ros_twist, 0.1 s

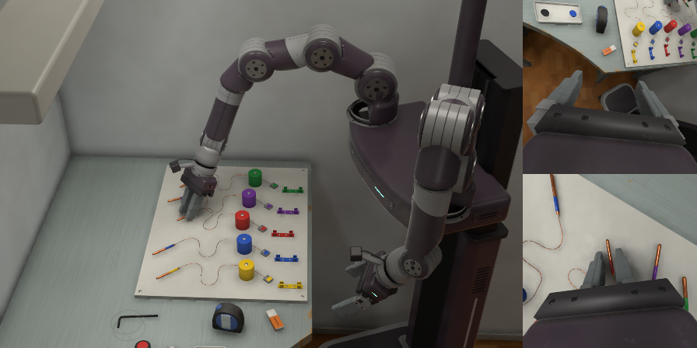R 544 -293 17, 42 16 -89, 35 -94 0, 22. L 308 266 189, 43 -49 -76, -61 -78 16, 94. Base. Camera 802 1273 1361, -23 -76 -61, -96 29 -1

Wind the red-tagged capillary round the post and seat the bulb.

right_twist: {linear: {x: -0.002, y: 0.001, z: -0.005}, angular: {x: 0.00, y: 0.00, z: 0.00}}
right_gripper: {position: 0.022}
left_twist: {linear: {x: -0.003, y: 0.002, z: 0.001}, angular: {x: 0.00, y: 0.00, z: 0.00}}
left_gripper: {position: 0.094}
cmd_vel: {linear: {x: 0.000, y: 0.000}, angular: {z: 0.00}}
